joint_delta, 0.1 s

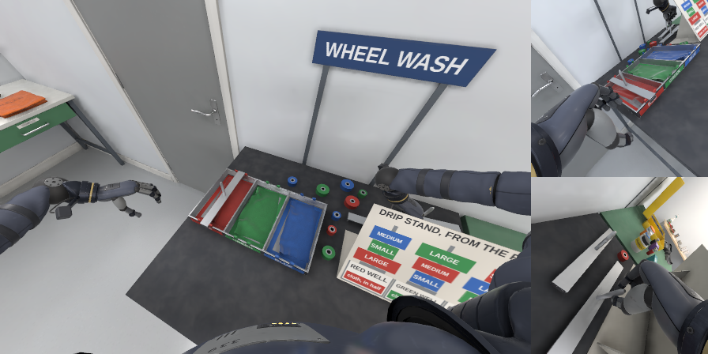R joints 82 69 -120 95 64 -91 142, 365 -531 97, -19 -1 -98, -34 -94 7, 0, tips 15 37 124, 16 58 125, 7 45 63, -10 43 56, -22 42 51. L joints 42 65 -54 75 129 -64 -69, 504 342 167, -10 -34 -93, -50 83 -25, 60, tips 15 -9 124, 21 -84 125, 4 -84 125, -13 -84 122, -27 -86 109. Torso joints 845. Base. Head -8 50. Camera 127 -11 712, 64 -9 -77, -14 -99 0

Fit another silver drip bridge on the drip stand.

R505505503505500493498500t502514495i502487495m500500500r500501500l500500500 L500500500500500500500499t500500500i500500500m500500500r500501500l500501501 B500500500
